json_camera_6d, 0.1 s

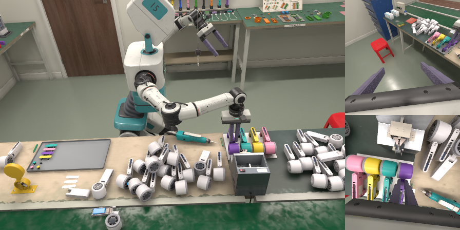R 305 120 1341, 7 79 61, -100 6 5, 13. L 294 -398 1641, 64 76 11, -53 54 -65, 128. Base. Camera 1752, -6 -79 -61
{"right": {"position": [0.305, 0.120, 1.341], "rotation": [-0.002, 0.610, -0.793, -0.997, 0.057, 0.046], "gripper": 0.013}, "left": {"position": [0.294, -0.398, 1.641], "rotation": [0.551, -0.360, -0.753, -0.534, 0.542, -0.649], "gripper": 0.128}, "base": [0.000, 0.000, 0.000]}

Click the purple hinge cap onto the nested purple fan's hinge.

{"right": {"position": [0.305, 0.121, 1.341], "rotation": [-0.002, 0.608, -0.794, -0.998, 0.048, 0.039], "gripper": 0.028}, "left": {"position": [0.295, -0.398, 1.640], "rotation": [0.551, -0.359, -0.753, -0.534, 0.542, -0.649], "gripper": 0.128}, "base": [0.000, 0.000, 0.000]}
